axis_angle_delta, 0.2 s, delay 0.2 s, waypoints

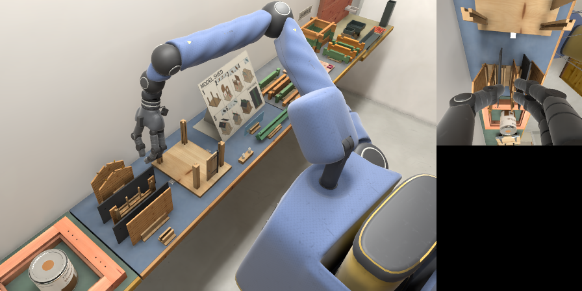R 611 183 221, -11 30 -95, -98 -20 5, 18, tips 0 -21 177, 15 19 178, -15 19 178. Base. Camera -148 535 1066, 53 -47 -70, -65 -76 2

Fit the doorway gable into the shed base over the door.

position: 3.3 8.4 1.0; rotation: 0.80 -0.54 -0.27 1.9; gripper: 1.8; thumb: 0.0 0.0 0.0; index: 0.0 0.0 0.0; middle: 0.0 0.0 0.0
base: 0.0 0.0 0.0
